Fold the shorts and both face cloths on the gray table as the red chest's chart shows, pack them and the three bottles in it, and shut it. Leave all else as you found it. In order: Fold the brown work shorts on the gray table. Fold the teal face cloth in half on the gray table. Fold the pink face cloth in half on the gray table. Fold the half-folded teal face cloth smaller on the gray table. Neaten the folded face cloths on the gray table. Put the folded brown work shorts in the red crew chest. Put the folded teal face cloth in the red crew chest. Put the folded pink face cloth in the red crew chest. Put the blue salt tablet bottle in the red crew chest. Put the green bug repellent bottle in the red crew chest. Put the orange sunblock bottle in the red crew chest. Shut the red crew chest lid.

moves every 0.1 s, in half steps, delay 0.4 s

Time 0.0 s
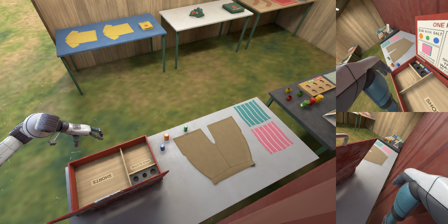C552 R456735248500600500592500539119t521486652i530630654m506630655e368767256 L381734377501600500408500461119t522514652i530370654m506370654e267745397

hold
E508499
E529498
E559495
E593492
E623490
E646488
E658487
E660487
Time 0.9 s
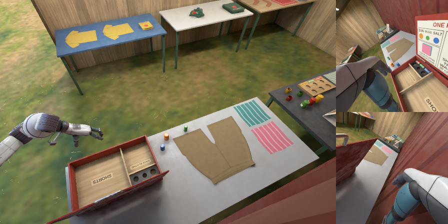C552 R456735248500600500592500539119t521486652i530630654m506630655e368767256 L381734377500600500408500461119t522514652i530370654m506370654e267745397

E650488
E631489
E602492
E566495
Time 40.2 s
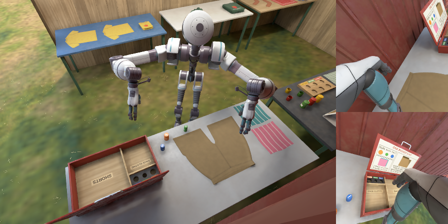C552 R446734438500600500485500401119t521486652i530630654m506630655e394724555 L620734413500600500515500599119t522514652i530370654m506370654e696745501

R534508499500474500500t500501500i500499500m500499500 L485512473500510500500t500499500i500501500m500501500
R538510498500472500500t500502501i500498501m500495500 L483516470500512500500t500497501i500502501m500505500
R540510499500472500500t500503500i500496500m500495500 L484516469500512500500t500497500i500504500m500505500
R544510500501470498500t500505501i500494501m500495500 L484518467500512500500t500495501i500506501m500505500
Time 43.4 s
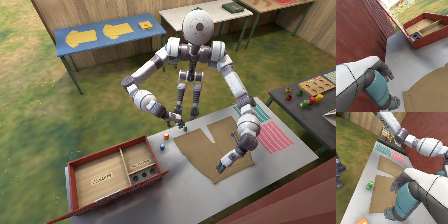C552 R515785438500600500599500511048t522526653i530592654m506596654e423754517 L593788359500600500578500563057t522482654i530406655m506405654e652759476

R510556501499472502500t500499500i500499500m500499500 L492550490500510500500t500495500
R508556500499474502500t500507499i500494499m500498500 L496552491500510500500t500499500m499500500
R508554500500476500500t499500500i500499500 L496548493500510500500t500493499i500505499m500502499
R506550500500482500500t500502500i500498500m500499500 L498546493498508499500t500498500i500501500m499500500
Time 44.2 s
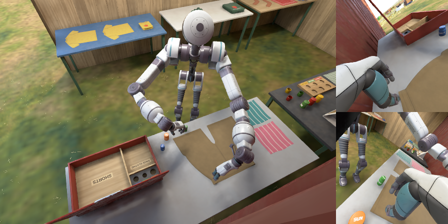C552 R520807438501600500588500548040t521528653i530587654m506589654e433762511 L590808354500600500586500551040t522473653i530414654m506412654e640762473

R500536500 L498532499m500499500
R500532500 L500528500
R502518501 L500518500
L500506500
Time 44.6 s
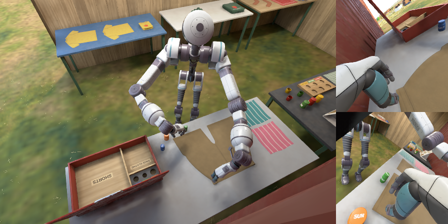C552 R520816438500600500587500550038t521530653i530587654m506588654e435766511 L590817354500600500587500550040t522473653i530413654m506412654e637764473

hold
hold
R500512500 L500512500
R502526501 L498524501
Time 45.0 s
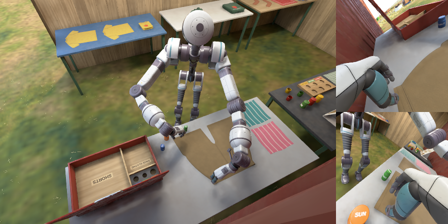C552 R520821438500600500587500550040t521528653i530589654m506588654e436769512 L590822353500600500587500550041t522473653i530412654m506411654e636766473

R504536499 L498536501e496506501
R506538500 L499538502
R506540500 L499538502
R506542502 L497540503
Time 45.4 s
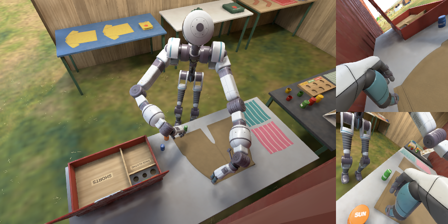C552 R521824438500600500587500550040t521528653i530589654m506588654e436770512 L590824354500600500587500550041t522473653i530412654m506411654e635767473

R504536499 L498536501
R504530499e507506498 L498528501
R504518501 L498516501
hold
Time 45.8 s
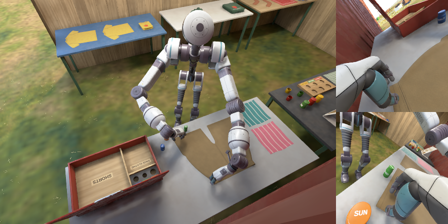C552 R522832438500600500587500550040t521528653i530589654m506588654e438773512 L589832354500600500587500550041t522473653i530412654m506411654e633768473

hold
R500500500
hold
R500504500 L500504500
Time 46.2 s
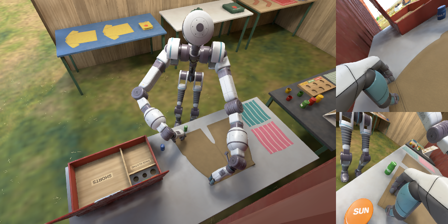C552 R522836438500600500587500550040t521528653i530589654m506588654e439774512 L589836354500600500587500550041t522473653i530412654m506411654e632770474

R500506500 L500506500
R500506500 L500508500
R500506500 L500506500
Rm499501501 L500508500
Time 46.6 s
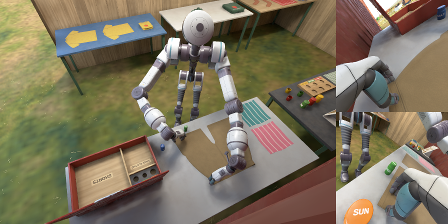C552 R522836438500600500587500550040t521528653i530589654m506588654e439774512 L589836354500600500587500550041t522473653i530412654m506411654e632770474

Ri500500501
R498508499 L501508498
hold
Ri501500500 Lt500499500
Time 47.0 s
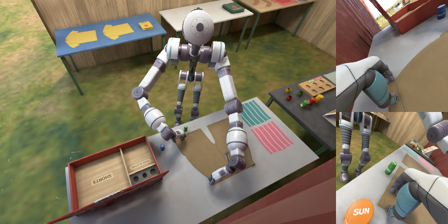C552 R523837438501600500587500550039t521528653i530588654m506588654e439775512 L589836354500600499587500550040t521472653i530412654m506411654e631770474

R501506498
hold
Rm500501500 Lm500501500
R498506499
hold
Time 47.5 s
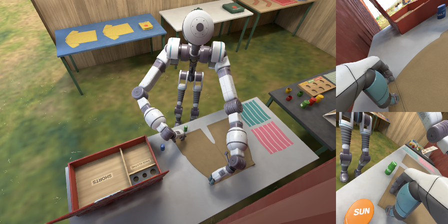C552 R522836438501600500587499550039t521528653i529588655m505588655e439775512 L589836354500600500587500550040t522473653i530412654m506411654e631769473

Ri500499500m500499500 Lm500501500
R500506500t500502500i500498500 L502508501502500499500t500497500i500501500
R502508501502498501500t501508499i500494499m500497499 L502508501503500497500t501490498i500506499m500503499
R502508501502498499500t501517497i500489498m500494499 L502508501501500496500t501481496i500512498m500506499
R500506500501500498500t502525494i500483496m501492498 L502508501501500496500t502472492i500517495m500509497
R499506502t502523493i499484496m501492498 L504508501t502475493i500515496m500509498
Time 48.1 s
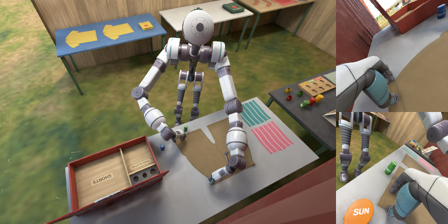C552 R523836438501600500587499550039t521528653i530588655m506588654e439775512 L589836354500600500587500550040t522472653i530412654m506412654e631769473

R501504502t501514496m500493499 Lt501485495i500510497m500507499
R503504503t500503500i500495499 L504504501t501491498i500508499
Rt500500501i500497500 L504506501t502493499
R502506501t500499501 L506508502t502496500i499507499m500502501
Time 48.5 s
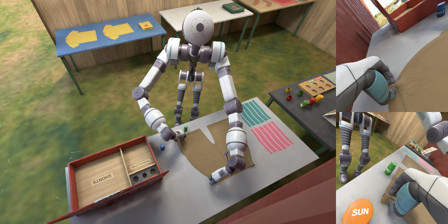C552 R523837438502600501587498550010t523548649i530575652m506580653e440775512 L590837355503600501587497550009t523452649i530425651m506420652e630769473

R504506501t500498502i500499501m500499501 Lt502498500i499506499
Rt500496502i500500501 L506508502t501501501i499503500
R504508501t500498501i500500501 L506510502t501502501i500502500m500501501
R504508501m500499501 L508510502t501502501
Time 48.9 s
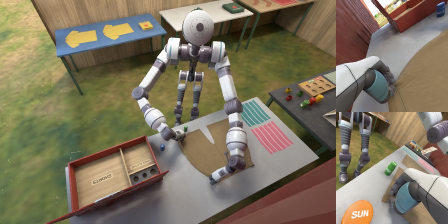C552 R524837439502600500587498550003t522551649i529571652m506575652e440776513 L590837355503600501587497550002t522448649i530427652m506425652e631769473

L508510502t501500501i500503500
R504506501t500503499i500499500 L508510502t501497500i500504499m500502500
Rt501506499i500498500m500499500 Lt501494498i500506498m500503499
R504508501t501512496i500494498m500497499 L506510502t501491497i500509497m500505499
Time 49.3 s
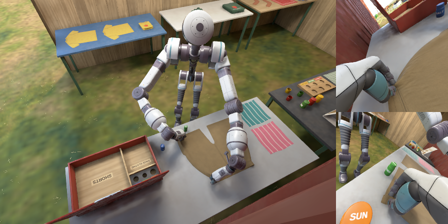C552 R524837439502600500587498550004t522547651i529570652m506573653e440776513 L590837355503600501587497550003t522450650i530427653m506426653e632769474

R503506503t502515495i500492497m500496499 L506510502t501489496i500511497m500505499
Rt502518493i500489496m500495498 L508508502t502485494i499513495m501506498
R502508501t503520492i500487495m500494498 Lt502481492i499516494m501507497
R504508501t504522491i500485494m501494498 L506510502t503479491m501507497
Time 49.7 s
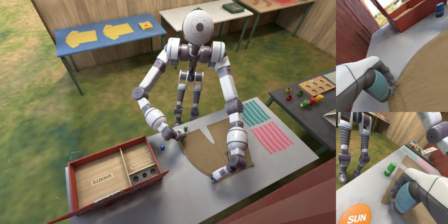C552 R525837439502600500587498550002t522548651i529569653m506572653e440776512 L591837356503600501587497550001t522449650i530428653m506428653e633770474

Rt504523491i499484494m501494498 L506510502t503478491i499517493m500507497
R503506503t504523490i499483493m501494497 Lt503477490i499518493m500507497
Rt504524490m500493497 L506510502t503477490i500519492m500508497
R502508501i499482492
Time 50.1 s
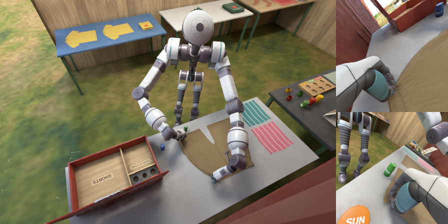C552 R526837440502600500587498550000t521551650i530569653m506569652e440776512 L592837356503600501586497550000t522449650i530429653m506430653e634770474

Lt503477490i500520492
Rt505524489m500492497 L504510501t503476490m500508497
hold
Li498520492m501508497
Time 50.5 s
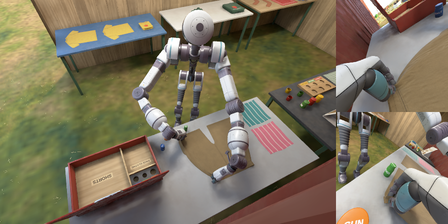C552 R526837440502600500587498550000t520552650i530569653m506569652e440776513 L593837356503600501586497550000t523448650i531429654m506430653e635771475

Rt505525489i500481492 Lt503475489i498521492m501509497
Li499522491
hold
Lt503474488i499522491m501509496
R498506499
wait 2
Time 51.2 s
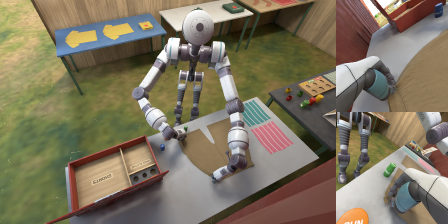C552 R527837440502600500587498550000t520552650i531568653m505568653e440776512 L593836356503600501587497550000t523448651i531430654m506432653e635771475

R500500500499500502500 L504508501499500502500t502473488
R500494500501500504500 L504502501498502506500
R501484498501500504500 L504498501m500509496
R502476499m501492496 L502492501i497523490
R504466499 L502484501
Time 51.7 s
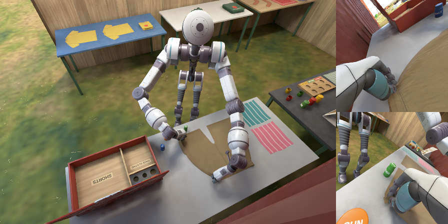C552 R526837440502600500587498550000t520552650i532567653m505568653e440776513 L593836356503600501587497550000t524448651i532430655m507433653e635771475

R504462501500502500500 L502480501
R506458502 L504478501502502501500t502473488i493519492m500509496
R508458502500502500500 L505476504i494513494
R512456503500502500500 L506474502500502500500i495515493m501509496
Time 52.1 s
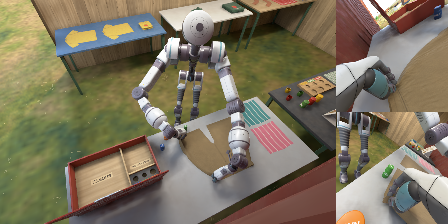C552 R527832440500600501587500550000t520553650i532567653m506568653e440774512 L593835357501600500587499549000t523446651i536433654m506434653e637772476

R513454504500502500500e496478493 L507476504500502500500i497518491
R517452505500502500500e496476491 L509476505500502500500t504475488m502510496
R519452505 L511474505500502500500
R523454508502502501500 L511476505500502500500i497519491
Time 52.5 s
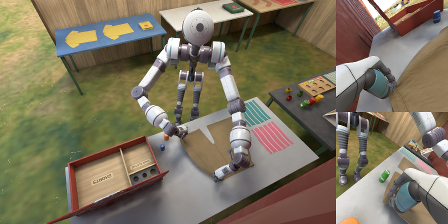C552 R528824440500600500587500549000t520553650i532567653m506568653e439772511 L594830357500600501587499549000t522444651i532435654m505434653e638770475

R523454508 L513476504500502500500
R523456506500502500500 L513476504500502500500i499520491
R523460508 L515478506
R525466509501502498500 L513480506500502500500
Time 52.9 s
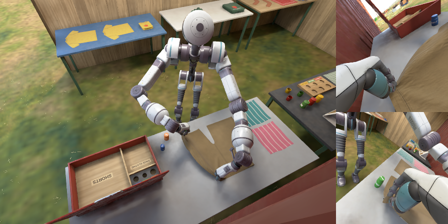C552 R532813442499600500588500547000t520553650i532567653m506568653e439767509 L596824358500600500588499547000t521444651i530434654m505435653e642769476

R523470508 L513484506
R515480506500502500500
L504498501
hold
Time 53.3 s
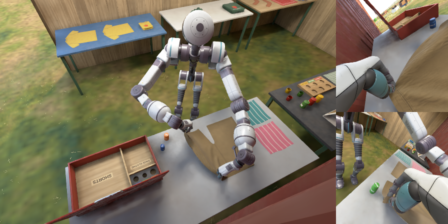C552 R536806443499600500588501547000t520553650i532567653m506568653e440765507 L598820359501600500589499546000t520444651i527433654m505434654e645768477

hold
hold
hold
hold
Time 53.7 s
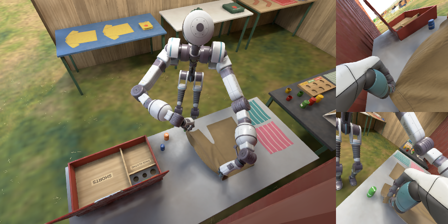C552 R539802444499600500589500546000t520553650i532567653m506568653e440764506 L600818360501600500589499546000t520444651i527433654m505434654e646768477

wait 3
R510484503 L504488501500502500500
R523468508501502498500e503484490 L510476503499502502500
R536456512 L517468507499502502500i502521491
R543456518500502500500 L524474511
R549456520500502500500 L526476511500502500500t505473487
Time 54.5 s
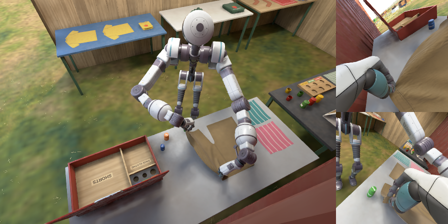C552 R539802444500600500589500546000t520553650i532567653m506568653e440764506 L600818360501600500589499545000t520445651i527434654m505434654e646768477

R549458518500504500500 L530478512500502500500
R552462521 L530480512500504500500
R556462522500502500500 L530478512
R558466524500502500500e524484480 L534480513
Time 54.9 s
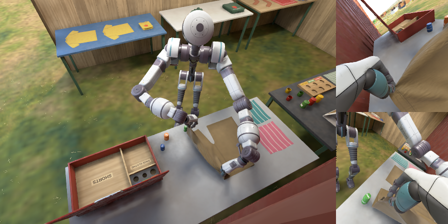C552 R548792448500600500590500544000t520553650i532567653m506568653e443760503 L604812361500600500590500544000t520445651i526434654m505434654e651767478

R560468525e526484480 L534482513502502501500
R561474525501504498500e528488481 L534486513
R561476525 L534484513500504500500
R563480526 L535490516e532494513
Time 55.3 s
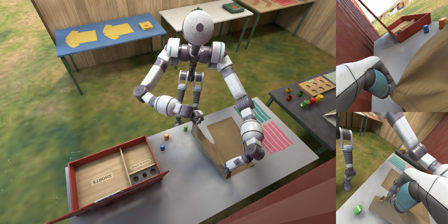C552 R559785452500600500590500543000t520553650i532567653m506568653e448758498 L610808364500600500590500543000t520445651i526434654m505434654e656767480

R563482526500502500500 L536488514
R565486526m501492497 L539490515500502500500m501511495
R565492528498504499500 L537494516
R567494529 L537496515500502500500
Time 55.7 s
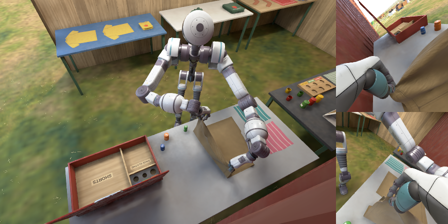C552 R570780457500600501591500541000t520553650i532567653m506568653e453756495 L616805367500600500591500541000t520445651i526434654m505434654e660766482

R567496527501502498500t505525489 L535498516500504500500
R565500526501502498500m500492496e544498485 L537502516
R565506526i497482492e541498486 L537504515502502501500
R565508528500504500500 L537504515502502501500
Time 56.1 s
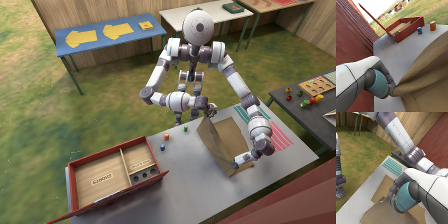C552 R583778462500600500592500539000t520553650i532567653m506567653e461755491 L624803370500600500592500540000t520445651i526434654m505434654e666765485

R563512528i498481492 L537506515500502500500i502521490
R563514528 L535508516500502500500
R563520528499502498500 L533510515500504500500
R561524527 L533512515i494516492
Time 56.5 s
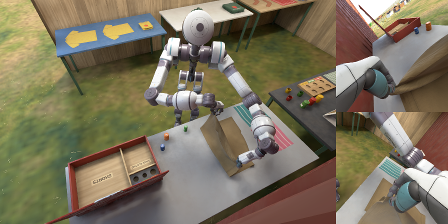C552 R597778468500600500592500538000t520553650i530568653m506567653e470754488 L632804373500600500593500538000t520445651i526434654m505434654e671765488

R559526527499502498500m501491496 L534512513500502500500i492513494
R557528526500504500500e541508495 L534514513500502500500
R555532526t505526489e538508496 L532518513
R552534523 L530520512500502500500i499520490
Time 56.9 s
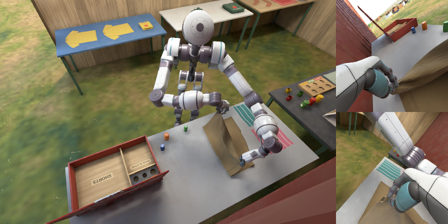C552 R611782474500600500593500536000t520553651i532566653m506567653e482757485 L640806376500600500593500536000t522443651i537441652m505434655e676766491

R550540522501502498500 L528520512
R548542522t505526488i496481491 L528522512500504500500
R546544523498504499500i496480491m501490495 L526524511
R544546522 L524526511
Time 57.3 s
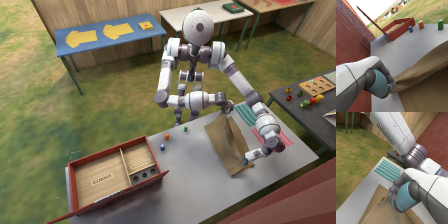C552 R622789479500600501594500535000t520553651i532567654m506567654e491759485 L646809379500600500594500535000t518443650i528435654m504433655e679768494

R538546519 L523526508501502498500
R533544515501502498500e522518504 L519522507
R524534511e513498497 L513518506500502500500
R511518505e504490495 L507510504
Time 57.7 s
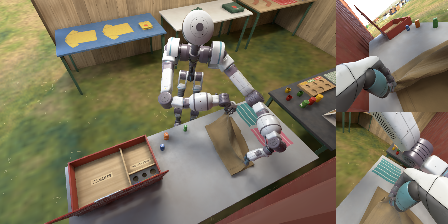C552 R631797483500600500594500533000t517553651i525568654m506568654e497763485 L651814381500600500594500533000t519443651i530436654m504433655e680769496

R503504503
L500500500
hold
hold
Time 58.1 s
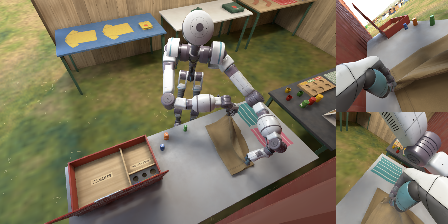C552 R637805486500600500595500532000t517553651i525568654m506568654e502766486 L654818382500600500595500532000t519443651i530436654m504433655e681770497

hold
hold
hold
R505510504e502482494 L505504504
R512522510e505470491 L509510505500502500500
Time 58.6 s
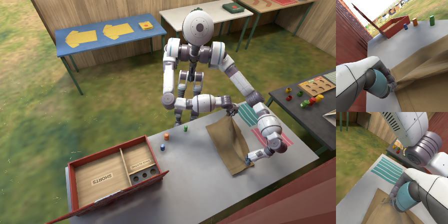C552 R637805486500600500595500532000t517553651i526568654m506568654e502765485 L654818382500600500595500532000t519443651i530436654m504433655e681770497

R517530513500502500500e510482494 L515514506
R521534514 L517518507
R523540515500502500500 L521520508500502500500
R524542517498502499500 L521520508
R524544519498502499500 L521520508
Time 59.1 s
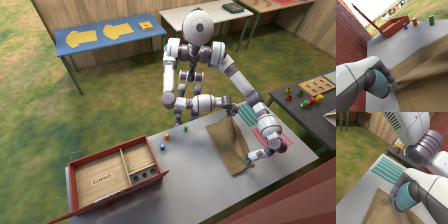C552 R639808487500600500595500532000t517553651i526568654m506568654e503761484 L656819383500600500595500531000t519443651i530436654m504433655e681770498

R522546517498502499500e523538515 L520524510501502498500
R523546515500502500500e522542517 L518524509
R523546515500502500500 L518524509500502500500
R522542512500502500500 L517522507500502500500
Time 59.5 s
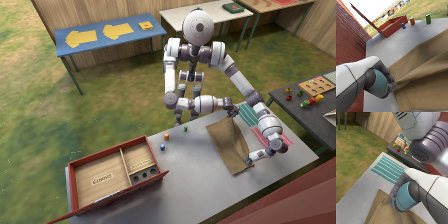C552 R643816490500600500595500530000t517553651i526568654m506568654e507766486 L660823385500600500595500530000t519443651i530436654m504433655e682772499

R518540509 L515520506
R514536508 L511520505
R510530507 L509516505i499519491
R507518504t507519493i503484494m500493497 L506510502t505483493i499513494m502509496
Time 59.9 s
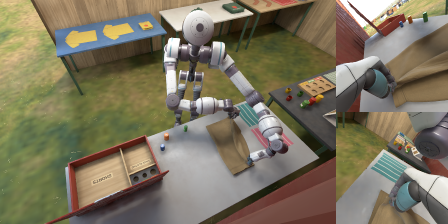C552 R648826493500600500596500529000t517553651i526568654m506568654e512773489 L663828386500600500596500529000t519443651i530436654m504433655e683773500

R506506502t505504499i503494498m500498499 L504504501t504497499i500504498m502504498
Rt504491502i503505500m500505500 L504500501t503511502i501495500m502496499
R503500503t504493502i502502500m500502500 Lt502509503i500497501m501499500
R503500503t504490502i502506501m500506500 L504500501t502514503i500494500m501497499
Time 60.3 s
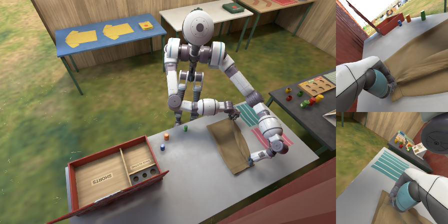C552 R651832495500600500596500528000t517553651i526568654m506568654e514776490 L666831387500600500596500528000t519443651i529436654m504433655e683773501

Rt501495501i501503501m500502500 L504500501t501507502
R502500501t500494500i500505500m500505500 L504500501t500507500i500492500m500495500
R504500501t499499500i499501500m500501500 L502500501t500501500i500495501m500499500
R504500501t500497500i500504500m500504500 L502500501t500503500i500493501m500497500
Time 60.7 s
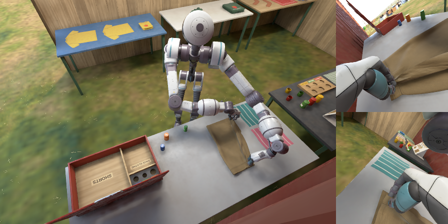C552 R652833495500600500596500528005t521546653i530571654m506571654e515777491 L666832388500600500596500528000t521451653i529432655m506430655e683773501

R504500501t500499500i500502500m500501500 L504500501t500501500m500499500e504492501
Rt500496500i500505500m500505500 L503500503t500504500i500493500m500495500
R504500501t500493500i500507500m500507500 L504498501t500507500i500490500m500493500
Rt500491500i500508500m500509500 Lt500510500i500487499m500490500
